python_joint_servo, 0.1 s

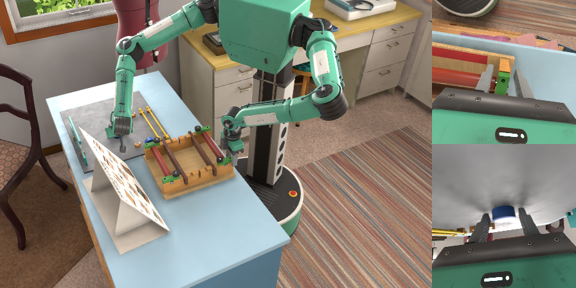R joints 61 40 -91 72 57 -107 -22, 559 -443 24, -37 -60 -71, 85 -52 0, 54. L joints 86 32 -117 111 75 -64 -129, 483 117 83, 0 0 -100, 53 85 0, 40. Torso joints 780. Base. Camera 1602 760 1267, -64 -41 -65, -54 84 0
right.servo_j([1.066, 0.701, -1.585, 1.250, 0.994, -1.863, -0.379])
right.gripper.move(0.054)
left.servo_j([1.503, 0.551, -2.041, 1.929, 1.314, -1.125, -2.244])
left.gripper.move(0.040)
torso.move(0.780)
base.move(0.000, 0.000, 0.000)

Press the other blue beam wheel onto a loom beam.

left.servo_j([1.503, 0.550, -2.040, 1.928, 1.315, -1.125, -2.245])
